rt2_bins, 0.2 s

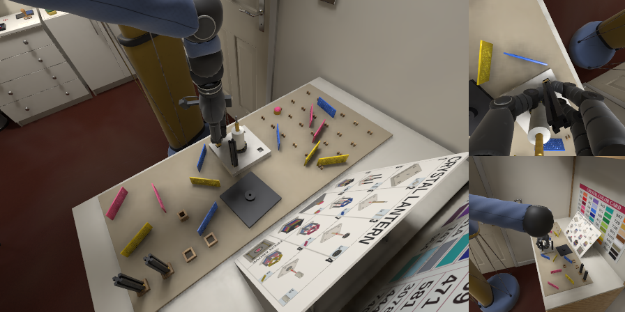R 595 -348 967, -7 6 -100, -62 78 9, 0, tips 0 -13 176, 15 16 179, -15 2 174. Base. Camera 953 -675 1472, -41 45 -79, 80 60 -7

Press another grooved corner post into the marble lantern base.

0 128 128 126 128 128 128 255 128 128 128 128 128 128 128 128 128 128 128 128
